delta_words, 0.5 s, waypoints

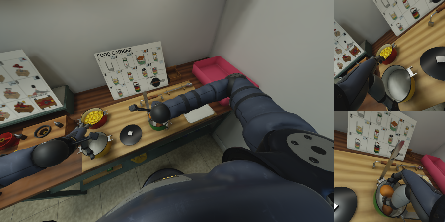R -74 519 322, -23 97 1, 7 0 100, 31, tips 15 22 125, 23 68 126, 6 69 125, -10 42 58, -22 41 53. L -355 522 177, 1 100 -1, 44 -1 -90, 96, tips 15 35 108, 21 -128 109, 4 -129 110, -12 -129 106, -30 -123 86. Head -19 56. Camera 618, 0 83 56, 100 0 0

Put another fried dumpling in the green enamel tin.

R left 2 down 39 near 1 ccw 1 close 14t500507499i500497499m500497499r500500500l500500500 L right 0 cw 1t500500501i500500500m500500500r500500500l500499498 E504499
